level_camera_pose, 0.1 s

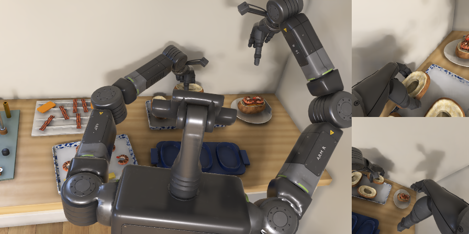R 309 505 971, 0 100 0, 5 0 100, 96, tips 15 -12 123, 21 106 124, 4 106 125, -13 107 122, -28 104 102. L 140 782 1135, 22 97 -5, -22 0 -97, 67, tips 14 0 125, 24 -84 125, 7 -79 125, -10 -41 58, -21 -40 53. Base. Camera 1732, 7 63 77, 99 -11 0
R577626493500600500505500600096t500500500i500500500m500500500r500500500l500500500 L535696534522597495478500403067t500500500i500500500m500500500r500500500l500500500 B500500500

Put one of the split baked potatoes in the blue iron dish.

L535692534522597495478500403052t501490501i499505500m500505499r500499499l500500499
